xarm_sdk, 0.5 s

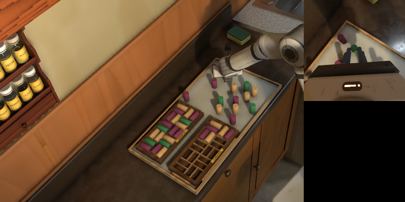R 634 -114 960, 46 -41 -79, -67 -75 0, 22. Base. Camera -170 787 2174, 56 -36 -74, -66 -74 -14
arm.set_servo_cartesian([633.6, -113.7, 959.6, -179.7, -38.1, -42.0])
arm.set_gripper_position(168)
base.move(0.0, 0.0, 0.0)

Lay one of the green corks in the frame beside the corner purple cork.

arm.set_servo_cartesian([632.4, -113.3, 977.6, -181.9, -35.6, -39.7])
arm.set_gripper_position(114)
base.move(0.1, 0.0, 0.0)
